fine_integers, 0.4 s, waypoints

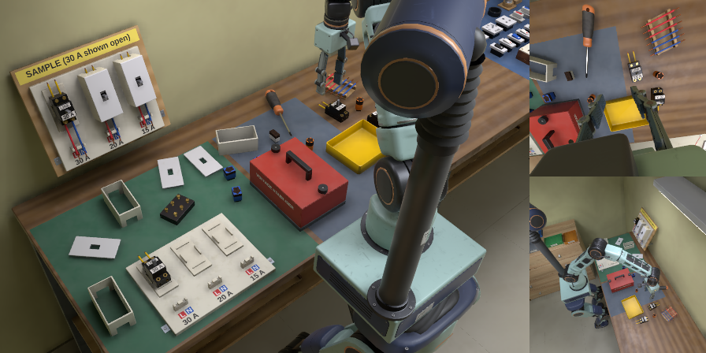R 520 -267 964, -1 1 -100, 9 -100 -1, 59. Base. Camera -394 689 1920, 55 -44 -71, -62 -79 1
51984,-26733,96391,-31308,-1399,152,5885,0,0,0

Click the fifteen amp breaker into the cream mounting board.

53745,-33286,93452,-31384,-1584,95,5886,5,20,3
